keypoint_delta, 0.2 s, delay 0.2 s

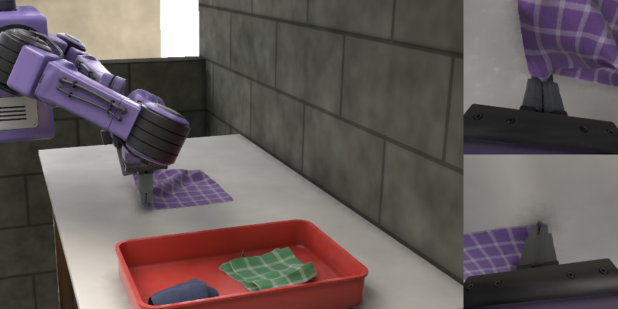R -197 514 1465, -3 100 9, -94 0 -33, 2. L -265 508 1656, 18 98 -4, 30 -9 -95, 6. Base. Camera 550, 0 27 96, 100 -1 0

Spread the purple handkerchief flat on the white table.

R475520492495500497504500500 L474518493498500503501499495
